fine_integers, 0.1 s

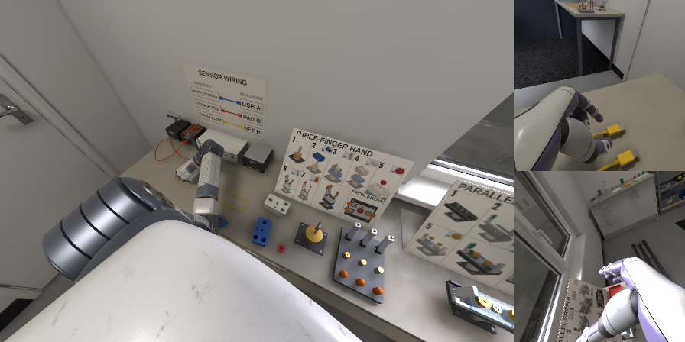R 431 -341 552, 86 -6 -50, -12 -99 -9, 96, tips 15 -12 123, 21 106 124, 4 106 125, -13 107 122, -28 104 102. L 278 636 57, -6 64 -76, 100 9 0, 16, tips 15 -25 124, 15 -69 126, 6 -43 75, -10 -40 66, -21 -39 60. Base. Head 39 51. Camera 110 47 685, 49 40 -77, 63 -78 0
43057,-34092,55210,-26919,2336,-15593,9600,1494,-1203,12306,2112,10565,12424,394,10633,12532,-1255,10668,12163,-2814,10436,10223,27803,63620,5703,-17188,-18858,-6254,1581,1499,-2518,12436,1526,-6862,12576,581,-4335,7463,-1003,-3994,6649,-2137,-3875,5999,0,0,0,6765,8848

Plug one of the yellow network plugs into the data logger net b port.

43048,-34041,55234,-26917,2335,-15599,9600,1492,-1200,12307,2112,10562,12425,393,10631,12533,-1256,10666,12164,-2815,10434,10224,26724,65445,3603,-17206,-18849,-6261,1544,1514,-2546,12407,1512,-6829,12529,568,-4339,7477,-1007,-3997,6665,-2147,-3869,5975,2,2,1,6759,8847
